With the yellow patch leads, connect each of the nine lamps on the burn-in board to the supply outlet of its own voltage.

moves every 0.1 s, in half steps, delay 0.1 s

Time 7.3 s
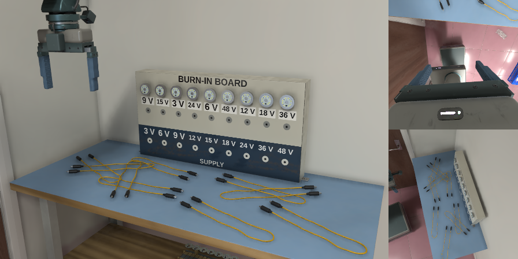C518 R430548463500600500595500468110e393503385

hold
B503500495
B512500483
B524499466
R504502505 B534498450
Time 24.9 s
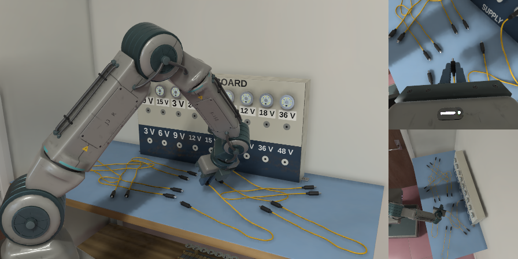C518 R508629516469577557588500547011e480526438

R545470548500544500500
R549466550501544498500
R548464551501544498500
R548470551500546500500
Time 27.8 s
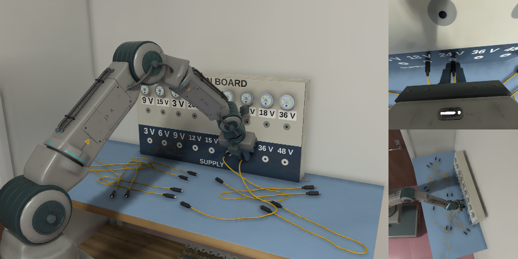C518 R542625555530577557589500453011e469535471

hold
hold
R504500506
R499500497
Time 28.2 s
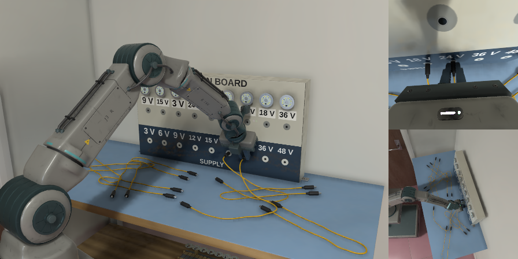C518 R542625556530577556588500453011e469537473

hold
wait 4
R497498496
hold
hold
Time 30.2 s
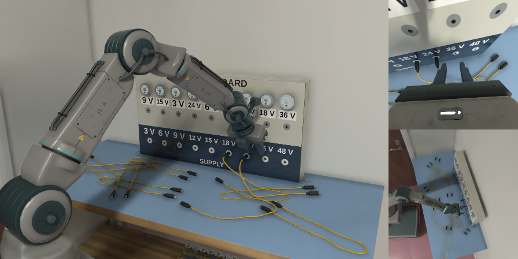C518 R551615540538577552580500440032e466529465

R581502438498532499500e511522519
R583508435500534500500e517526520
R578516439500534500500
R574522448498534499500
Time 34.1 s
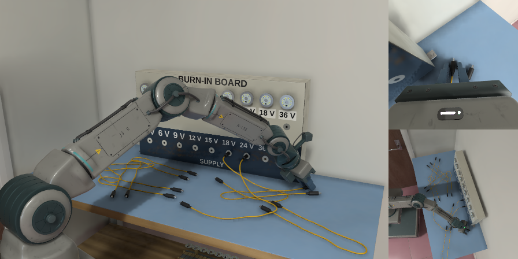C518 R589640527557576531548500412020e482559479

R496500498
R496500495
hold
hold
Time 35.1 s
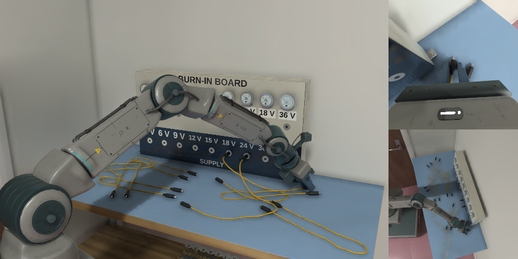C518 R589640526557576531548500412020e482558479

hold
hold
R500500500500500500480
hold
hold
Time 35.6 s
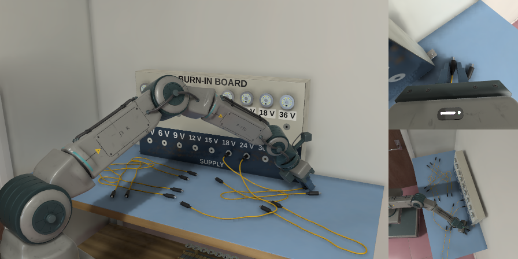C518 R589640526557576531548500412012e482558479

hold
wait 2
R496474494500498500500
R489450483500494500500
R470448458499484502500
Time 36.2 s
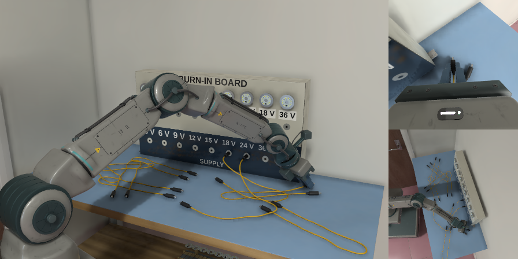C518 R588636526556576532549500413011e481556478

R450466448499474502500e500416421
R445476481501468503500
R443482527499464502500
R437486558499462502500
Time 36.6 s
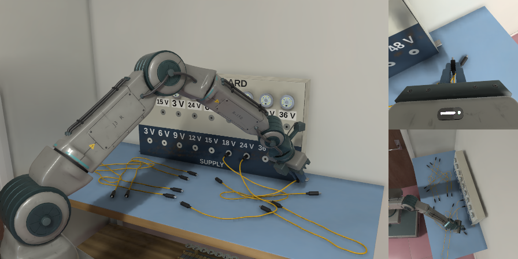C518 R578629519549577542565500424011e481541465

R423484566502464501500
R410486557502466501500
R405488546501468498500
R426492539500476500500
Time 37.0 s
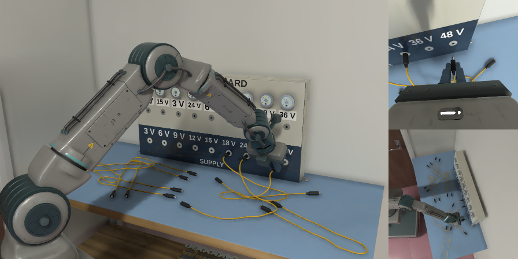C518 R560626532536577553583500444011e479535460

R456494538502484501500
R485500530
R501500516500498500500
hold
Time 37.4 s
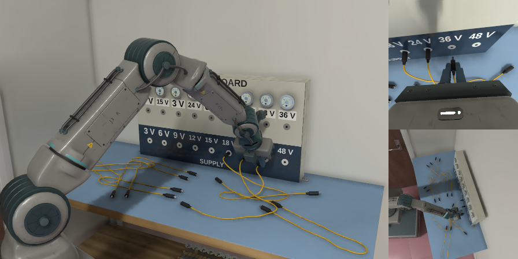C518 R552625539530576557588500453011e477533459

hold
hold
R500500500
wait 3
R506500510
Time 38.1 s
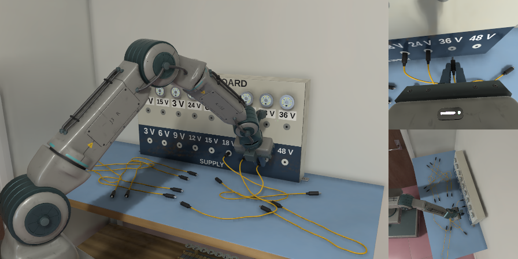C518 R552625540530577557588500453011e477534460

R510502521
R512502524499500502500
R511500522
R511500519
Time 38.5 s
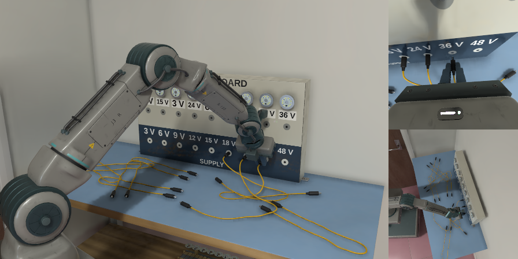C518 R554625543530577557588500453011e477536463

R509500518
R505500512
R504500509501500498500
R504500506
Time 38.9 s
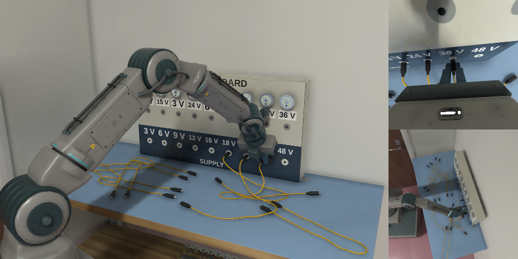C518 R556625546529577556588500453011e478539466

hold
R504500506
R508500515
R511500522
R511500522
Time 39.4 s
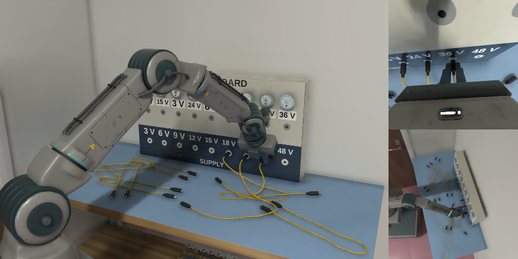C518 R556625547529578556588500453011e478539467

R507500513
R504500506
R499500497e496492495
R497500496
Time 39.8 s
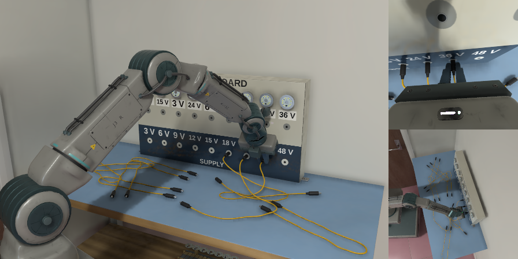C518 R556626547530577556588500453011e478540467

hold
hold
R496498498500500500524
hold
hold
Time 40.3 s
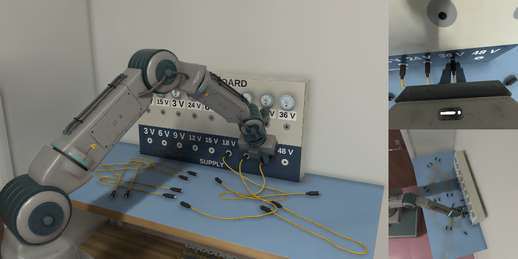C518 R556626547530577557588500453020e477539467

hold
R496490491
R487468473
R464458466503508499500
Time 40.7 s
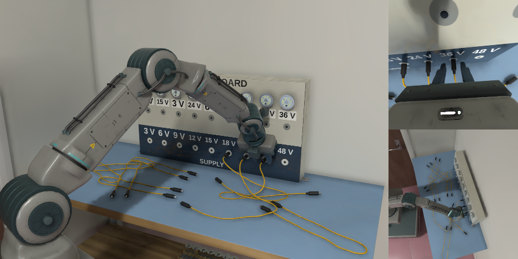C518 R556625547530577557588500453035e476538466

R433466473509524496500
R409484480512536490500
R402498481510542489500
R402504481508546493500
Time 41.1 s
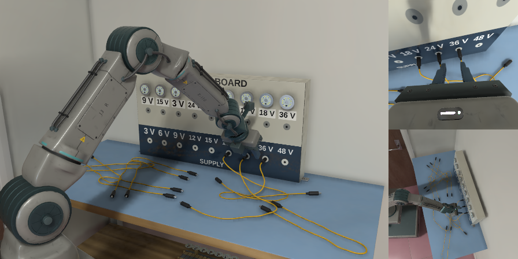C518 R542618540542572555580500439035e466525459

R404502480505548496500e409470523
R410498483502548496500e410480531
R418498489498550499500e427490532
R428500504497550501500
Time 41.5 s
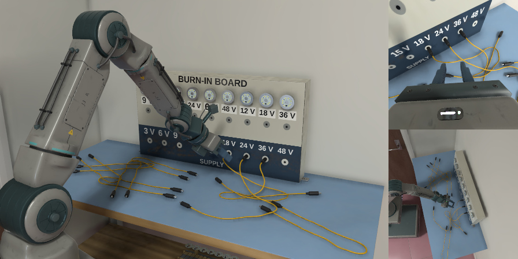C518 R522618536562567540554501416035e449518461

R436502519497550505500
R447506534496550507500
R456510547498548508500
R461514559500548509500
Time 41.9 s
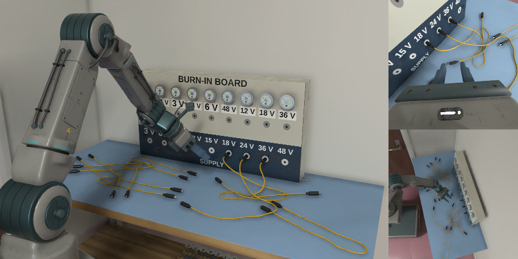C518 R507618539570570513519500402035e442521470

R466516566500548509500
R474524563500542509500
R483534550501532507500
R491532531500520504500
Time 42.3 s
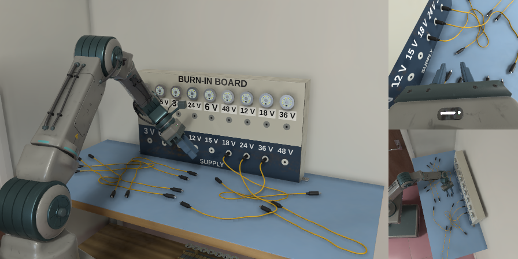C518 R500622553565575489484500401035e443535485

R498520513
R501510503
hold
hold
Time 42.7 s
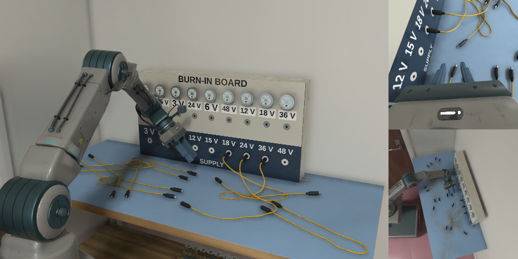C518 R498627557562576484475500403035e444542491

hold
hold
hold
R500516500
R500534500
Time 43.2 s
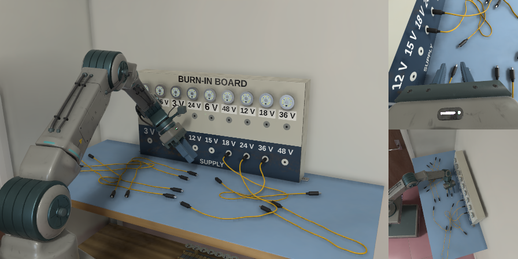C518 R499627557563576484475500403035e444542491

R500548500
R498550499
R498540499
R500526500
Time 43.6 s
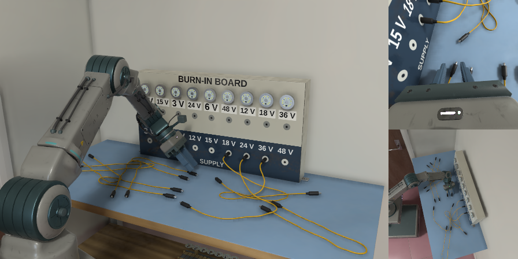C518 R498636557563576484475500403035e445546494

R500512500
hold
hold
R500500500500500500465
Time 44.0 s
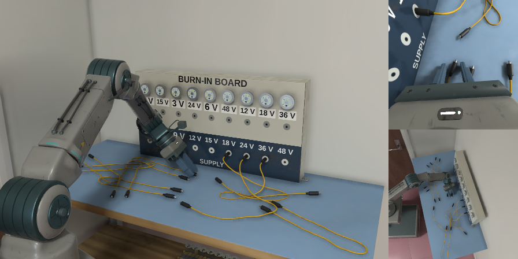C518 R498640557563576484475500403035e445548495

hold
hold
hold
hold
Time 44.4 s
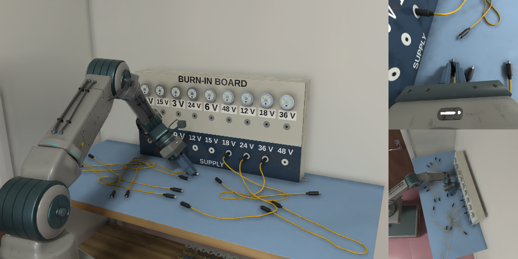C518 R498640557563576484475500403011e445548495

hold
R499478497500496500500
R492456494500490500500e486460475
R478452486502476501500e477440461
R464468482500462500500
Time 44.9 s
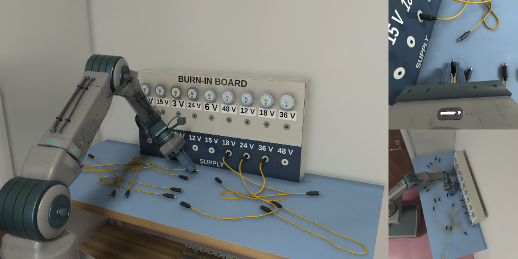C518 R498635557563576486479500402011e444544493

R460480482500456500500
R462486487499454502500
R466490496499454502500
R472492506499454502500
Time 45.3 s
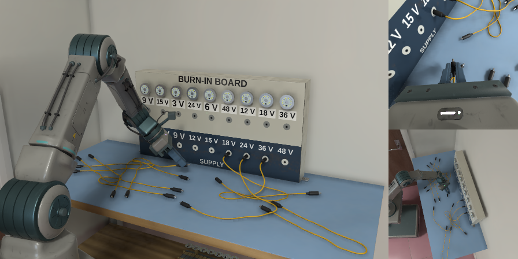C518 R489630553564576507511500401011e439530482

R478492520499454502500
R485492533502454501500
R490492546502454501500
R492492554500454500500
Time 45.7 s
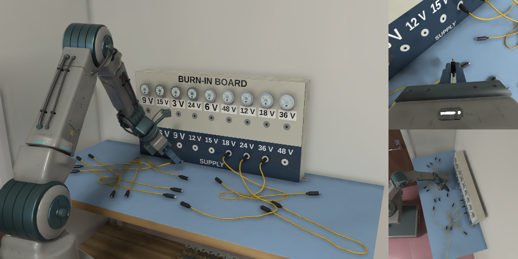C518 R485628557558577528544500410011e439525476

R495492558500456500500
R491492556502456501500
R481492546502454501500
R474492534502456501500
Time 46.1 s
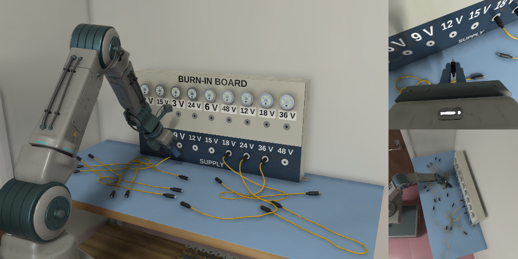C518 R483626569545577546572500430011e444526476

R482494531502466501500
R495496531499476502500
R503498524499488502500
R504500513
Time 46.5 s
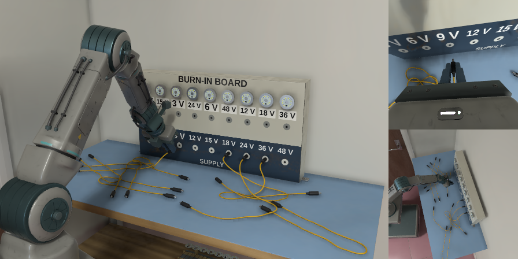C518 R479625577531577556588500452011e451528475

R501500507
hold
hold
hold
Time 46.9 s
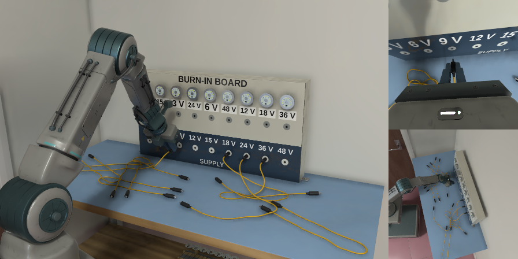C518 R480625579530577557588500453011e453529475

hold
R509498513503500499500
R518496527504500497500
R517500529
R512498524
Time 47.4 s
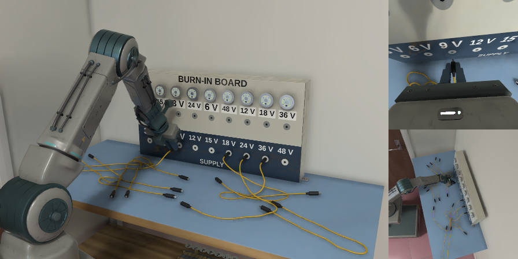C518 R481625582531576558588500453011e454531477

R511498519
R511500517
R510500512
R507500508503500499500
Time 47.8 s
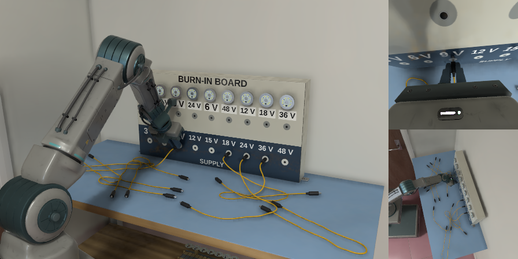C518 R483625586531576558588500453011e457534478

hold
hold
R509498513
R514498521
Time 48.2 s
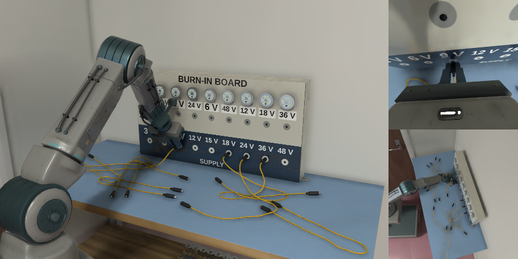C518 R483625586530576558588500453011e457534479

hold
hold
R504498505e485494503
R500498496e479488501
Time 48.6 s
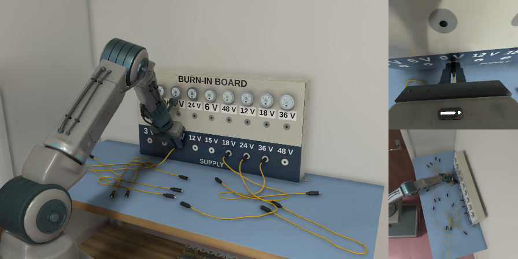C518 R484625587530576557588500453011e459536479

Re485490499
R500498496
hold
hold
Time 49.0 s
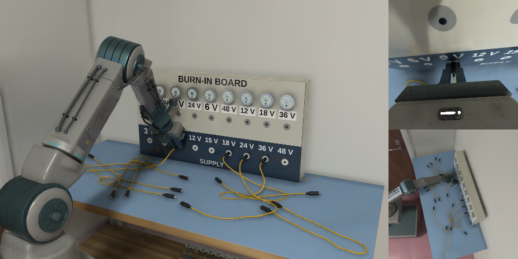C518 R484625587531575559588500453011e456534479

R500498496498500499515
hold
hold
hold
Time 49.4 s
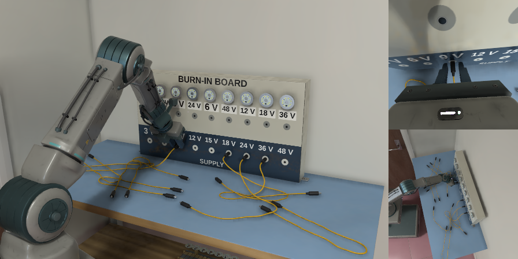C518 R484625587531575558588500453026e456534479

R496488491
R486466475
R461452467503492499500
R425454471505478498500
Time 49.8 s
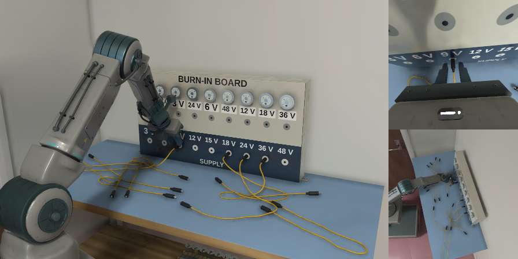C518 R482620583531575559589500454026e455531476

R403468484508466497500
R394482497511460497500
R393494508510458498500e454482497
R394500518507458499500e462494508
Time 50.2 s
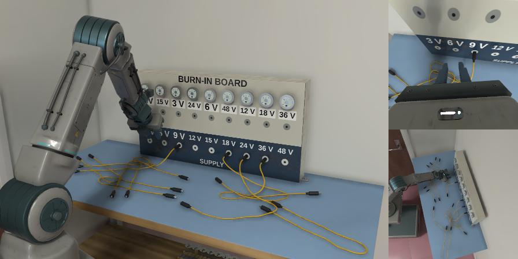C518 R460614581515570570598500479026e447522469

R403506527506458501500e479506519
R408512534504458500500e477514531
R409518541502460501500e467522542
R406520548498458499500
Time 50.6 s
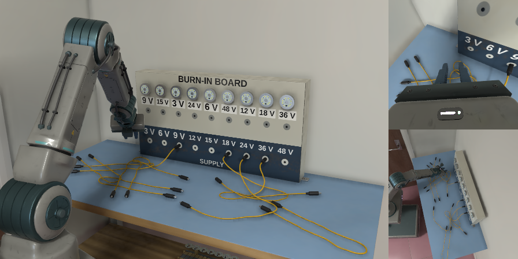C518 R439616587493567574599500510026e440523473

R405522550496458500500
R403518549494458499500
R401516544493458496500
R397516539489458495500
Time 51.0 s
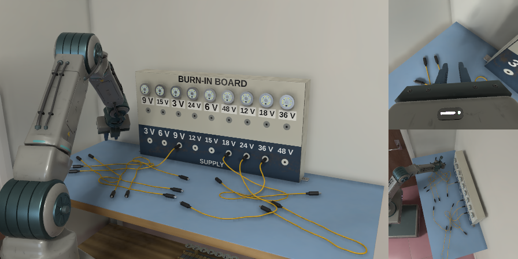C518 R418620598471570565591500541026e430531485

R405518532489462495500
R427526524492472494500
R454528515496482495500
R478522507
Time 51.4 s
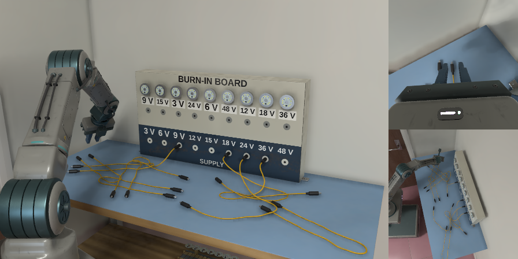C518 R399625604460576550578500563026e421542495

R496512500
hold
hold
hold
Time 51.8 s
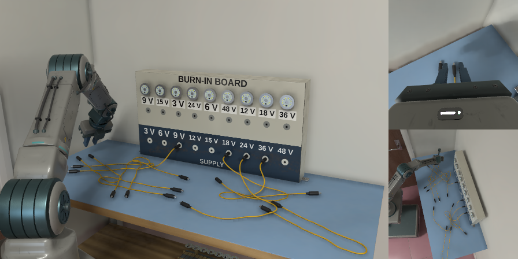C518 R398627604459577549577500564026e420544497

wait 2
R500516500
R500534500500502500500
R500548500
R500548500e500524513
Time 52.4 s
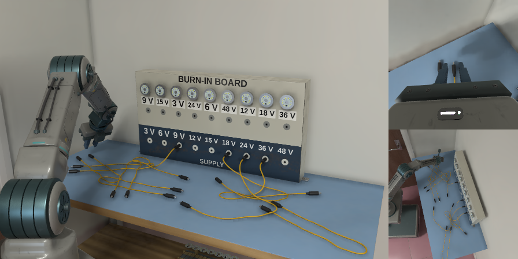C518 R398631605459577550577500564026e421546498

R500540500
R498526499
R500512500
hold
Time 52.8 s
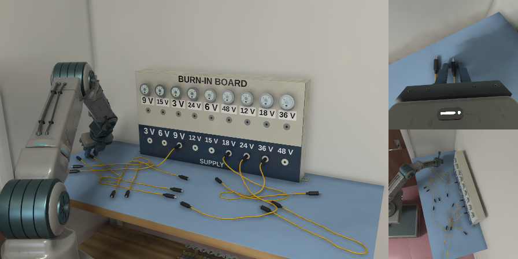C518 R398639605459577550577500563026e421550500

hold
R500500500500500500474
hold
hold
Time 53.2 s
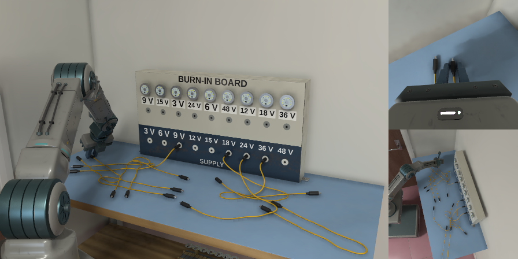C518 R398640605459577550577500563011e421550500

hold
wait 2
R505474496502504501500
R512450490501510503500
R531450478503522504500
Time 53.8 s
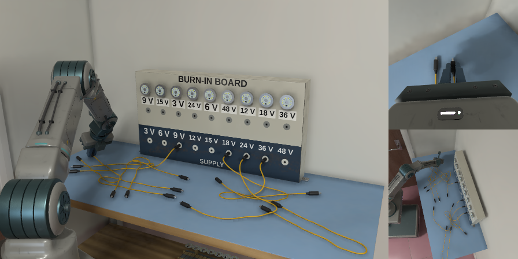C518 R398636604460576551579500562011e421549499

R548468468505532503500
R557480464507538504500
R558484465507540504500
R560488470504540502500
